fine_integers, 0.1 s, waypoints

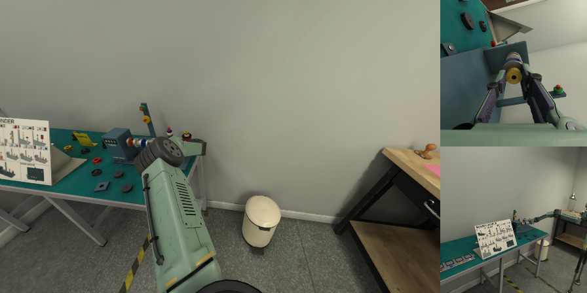R 822 444 114, 1 100 0, 22 0 98, 28. Base. Camera 243 12 555, 80 11 -58, 14 -99 0
82239,44372,11439,-2359,-21051,-21127,2820,0,0,0

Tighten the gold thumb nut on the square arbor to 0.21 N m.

82266,44367,11444,-1761,-21350,-21385,2631,-21,-33,0
